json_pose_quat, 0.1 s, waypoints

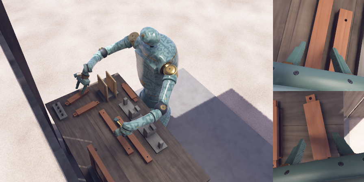R 678 -178 890, 51 11 -85, 20 -98 0, 66. L 616 343 899, 0 -51 -86, -100 0 0, 61. Base. Camera 1079 1136 2388, -40 -53 -75, -83 56 4
{"right": {"position": [0.678, -0.178, 0.890], "rotation": [0.028, -0.957, -0.099, -0.270], "gripper": 0.066}, "left": {"position": [0.616, 0.343, 0.899], "rotation": [0.186, 0.683, -0.681, 0.187], "gripper": 0.061}, "base": [0.000, 0.000, 0.000]}

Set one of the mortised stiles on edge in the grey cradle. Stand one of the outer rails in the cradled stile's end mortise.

{"right": {"position": [0.679, -0.178, 0.890], "rotation": [0.027, -0.957, -0.099, -0.273]}}
